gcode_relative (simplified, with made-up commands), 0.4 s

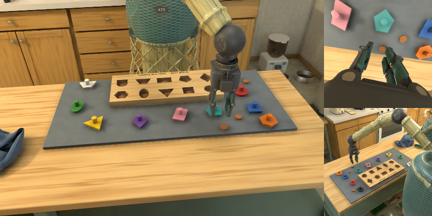R 786 204 95, -1 -1 -100, 2 100 -1, 35. Base. Camera 1520 51 645, -80 -4 -60, -3 100 -2

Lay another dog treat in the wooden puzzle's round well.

G91 G1 X31.5 Y16.0 Z-16.7
